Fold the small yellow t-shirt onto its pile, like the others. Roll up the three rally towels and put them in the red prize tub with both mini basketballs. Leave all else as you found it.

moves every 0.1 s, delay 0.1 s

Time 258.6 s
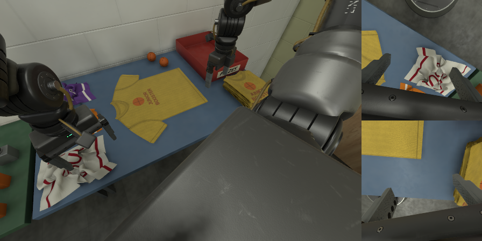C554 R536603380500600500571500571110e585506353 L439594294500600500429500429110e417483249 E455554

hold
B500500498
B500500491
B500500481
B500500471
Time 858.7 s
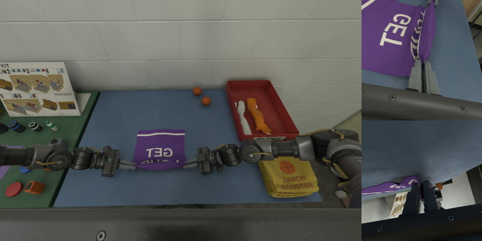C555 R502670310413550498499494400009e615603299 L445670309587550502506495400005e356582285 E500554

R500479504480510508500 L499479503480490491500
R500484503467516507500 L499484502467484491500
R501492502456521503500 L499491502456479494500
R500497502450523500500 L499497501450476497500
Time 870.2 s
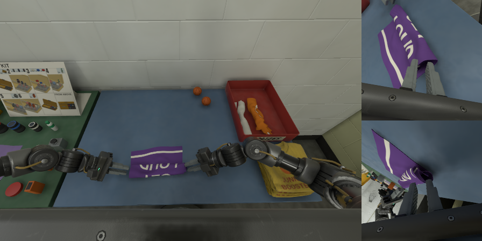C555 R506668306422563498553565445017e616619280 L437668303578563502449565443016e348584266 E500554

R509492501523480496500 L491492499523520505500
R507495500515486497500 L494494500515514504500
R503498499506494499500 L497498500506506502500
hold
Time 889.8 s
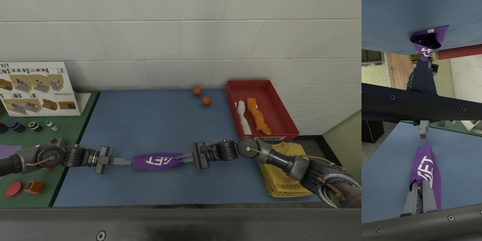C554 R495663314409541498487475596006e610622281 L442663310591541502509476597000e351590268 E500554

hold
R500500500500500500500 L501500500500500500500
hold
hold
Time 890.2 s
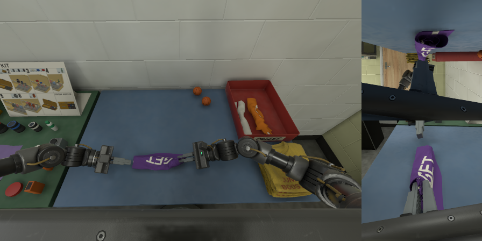C555 R495663314409541498488478597006e609622281 L442663310591541502507478597000e351590268 E500554

L500501502496498504522
L499503504493496509540
L499504506491495511540
L499505505491495512540
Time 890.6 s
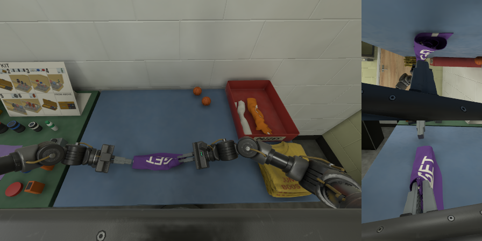C555 R495663314409541498488478597006e610622281 L442664312587549503505486599013e351589269 E500554

L499504505491495512540
L499505505492495511539
L502508504494496509500
L506511502497498507500
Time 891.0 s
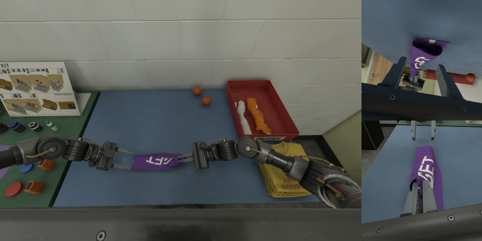C555 R495663314409541498488478597006e609622281 L442667314578562502499497600066e352588273 E500554

L508513501499499505500
L507514502499499505500
L507514501498499505500
L507513501499499505500
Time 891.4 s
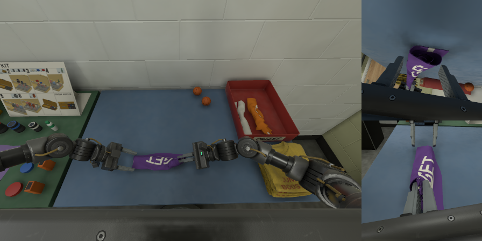C555 R495663314409541498488477597006e609622281 L445672314574567502498499600066e355592276 E500554

L506511501
L504509500
L502506500
hold
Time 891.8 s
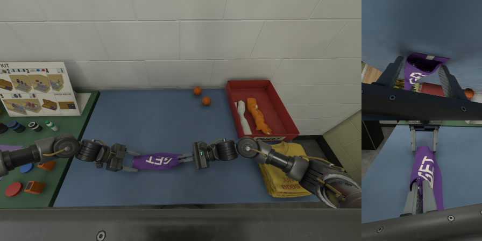C555 R495663314409541498488478597006e609622281 L447676314572569502497500600066e357594277 E500554

hold
L500500500499500500460
L500500500499500500460
L500500500500500500460
L500500500500500500460
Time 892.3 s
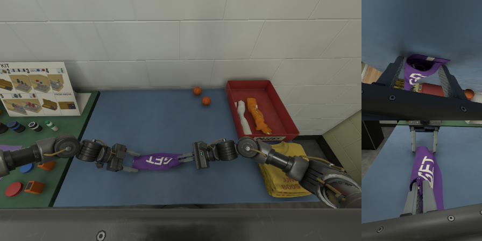C555 R495663314409541498488478597006e609622281 L447676314572569502497500600053e357594277 E500554

L500500500500500500490
L500501500500500501490
L500501500500500501490
L500500500500500500490
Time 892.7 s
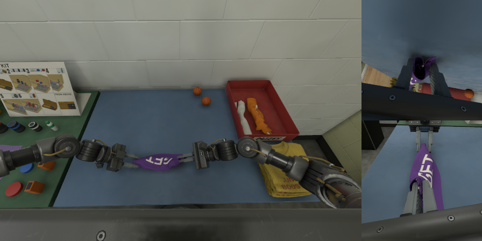C555 R495663314409541498488477597006e609622281 L447676315572570502497500600025e357594277 E500554

L500500499500500500491
L500500499500500500494
L500500500500500500491
L500500500500500500491
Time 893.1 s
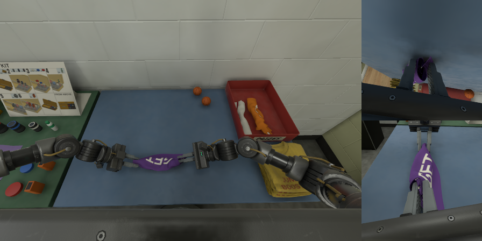C555 R495663314409541498488478597006e609622281 L447676314572570502497500600011e357594277 E500554

L500500500500500500495
hold
hold
hold
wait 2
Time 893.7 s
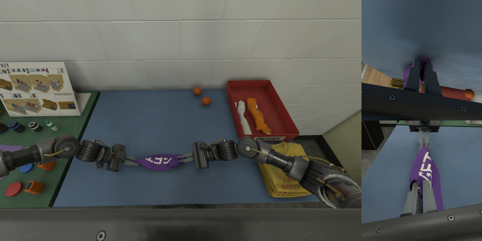C555 R495663314409541498488477597006e609622281 L447676314572569502497500600007e357594277 E500554

hold
hold
R500500500482508499500 L500492500496496495500
R500500501465516499500 L500484500491493491500
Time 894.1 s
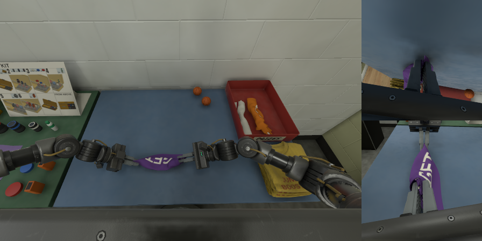C555 R495663314409541498491485598006e609623281 L447675314573568502496501600006e357594276 E500554

R500499501456520499500 L499480499489491489500
R500500501455520499500 L499480499487490488500
R500500501454520499500 L499483499481486488500
R500500501455520499500 L500488499474482489500
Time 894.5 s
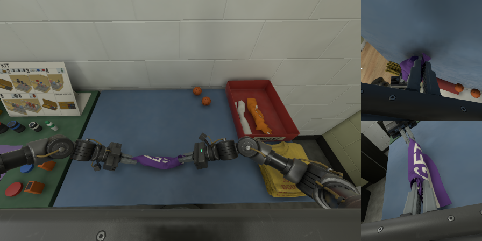C554 R495663314409541498518545588006e607625278 L446667314583556502483523596006e354593273 E500554

R500500501455520499500 L500490500469481489500
R500500502455520499500 L499491500467481489500
R500500501455520499500 L499493500465480492500e499502495
R500500501455520498500 L500497500463480496500
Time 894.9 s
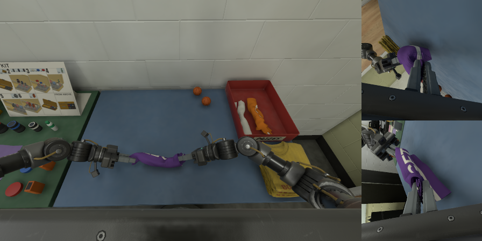C555 R495663315409540498537585538006e605628275 L446664314589545502466564569006e354594269 E500554

R500500501454520498500 L500499500461480497500
R500499501454520499500 L501500500460480497500
R500499501455520499500 L500500500461481498500
R500500501455520499500e495504496 L500499499460481498500
